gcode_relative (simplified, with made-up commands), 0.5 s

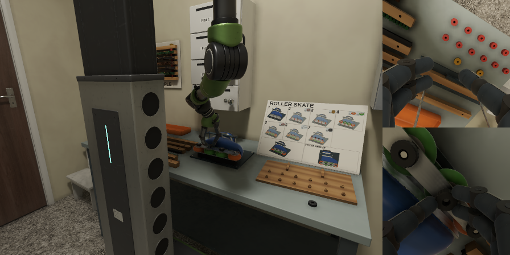R 323 -44 87, 1 3 -100, -83 56 1, 15, tips 0 -18 145, 12 15 146, -12 13 146. L 219 500 278, 0 0 -100, -40 92 0, 28, tips 0 23 146, 12 -22 146, -12 -22 146. Base. Camera -499 -523 426, 79 56 -26, 58 -82 -3

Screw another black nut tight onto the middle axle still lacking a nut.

T1 G91 G1 X-0.7 Y0.8 Z0.2 A-0.7 B0.2 C-64.4 S0.3
T2 G91 G1 X0.4 Y0.3 Z-0.2 A0.0 B0.0 C0.0 S28.2
